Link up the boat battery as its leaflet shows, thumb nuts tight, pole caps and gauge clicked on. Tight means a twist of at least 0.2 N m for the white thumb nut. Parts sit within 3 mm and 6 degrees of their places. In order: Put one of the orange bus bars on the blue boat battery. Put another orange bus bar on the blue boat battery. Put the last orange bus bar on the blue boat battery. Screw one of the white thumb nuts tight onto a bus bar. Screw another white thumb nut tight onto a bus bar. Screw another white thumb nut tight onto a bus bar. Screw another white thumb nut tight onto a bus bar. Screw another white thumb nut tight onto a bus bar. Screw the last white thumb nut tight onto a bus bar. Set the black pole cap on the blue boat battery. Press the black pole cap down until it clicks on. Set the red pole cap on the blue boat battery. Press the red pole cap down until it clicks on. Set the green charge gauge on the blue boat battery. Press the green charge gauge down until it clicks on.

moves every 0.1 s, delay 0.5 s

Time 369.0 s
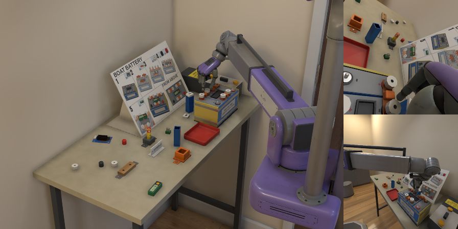C530 R543777783499600501421500438007t515529622i515566623m506534583r492530575l482532567e569726778

R500500499500523499500t501514495i502487497m500498496r500499496l502499496
R501500499499546500500t500514495i502487497m500498496r500499496l502499496
R501500499500557501500m501498496r500499496l501500496
R500500499500559501500t502514496m501499496r500499496l501499496
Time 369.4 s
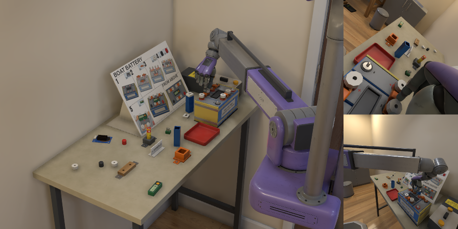C530 R543777783499600500446500416006t516530622i515565623m506536586r491531578l482532570e562727784

R500500499500559501500t503514496m500499496r500499496l501499496
R500500499501559500500t504514496m500499496r500499496l501500496
R500499499501560500500m500499496r500499496l500500497
R499499499501558501500m500499496r500499496l500500498
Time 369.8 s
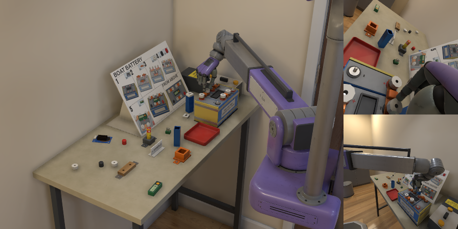C530 R543777783500600500410500457003t514531621i516564623m506534581r492530573l483531564e572727774

R499499499502557501500m500499496r500500496l500500498
R499499500502557500500
R499499500501557499500t504515495m500500497r500500497
R499500500501557499500
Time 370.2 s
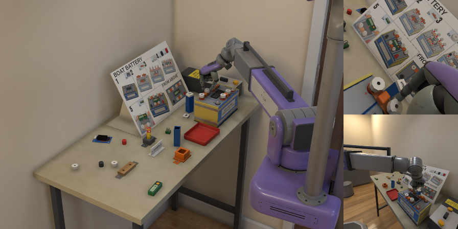C530 R543777783500600499410500543003t514531622i516564622m507532576r492529569l484531559e576727750

R500500499501558499500t505515495m500501498r500500497
R499500499501558499500
R499499500501559499500
R499499500500560499500
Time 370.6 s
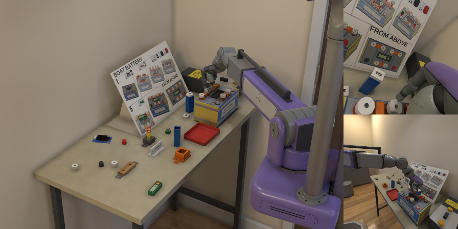C530 R543777783499600500473500596003t514531622i516564622m507532572r492528566l483531557e563727734

R499500500500560499500
R499500501500559499500
R500500501499558499500
R500500501499558500500t504511497i501489498
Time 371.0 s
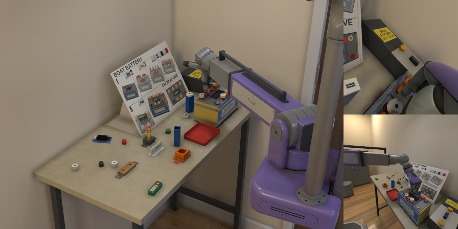C530 R543777782499600500555500584003t515531622i516565623m507532570r492528565l483531556e543727735

R500499501499539499500t501505499i500496499r500500499
R500498500499516499500t500499500i500499500r500500501l500500501
R501498500i501500500r499500500l499500500
Rt500499500r500500499l500500499
